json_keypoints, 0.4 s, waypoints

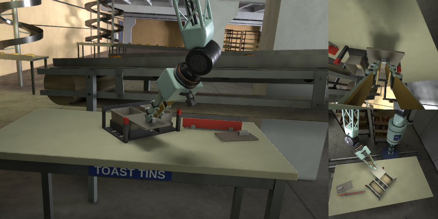R 670 -431 123, 54 45 -71, -64 77 0, 16. Base. Camera -323 -491 423, 96 1 -27, 3 -100 6
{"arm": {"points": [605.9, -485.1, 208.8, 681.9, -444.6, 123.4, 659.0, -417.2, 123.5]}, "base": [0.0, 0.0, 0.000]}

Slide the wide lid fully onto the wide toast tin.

{"arm": {"points": [654.5, -444.2, 207.5, 728.0, -400.1, 122.5, 711.2, -379.9, 122.5]}}
